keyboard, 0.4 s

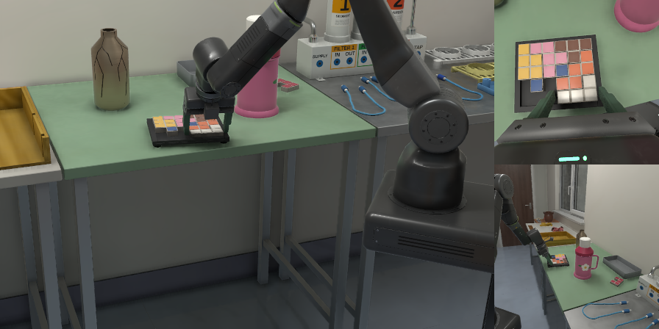R -82 645 1690, -9 89 46, 98 -1 21, 84. Base. Camera 680, 1 40 92, 100 -2 0

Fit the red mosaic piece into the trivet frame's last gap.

> d5 r25 w1 e1 x40
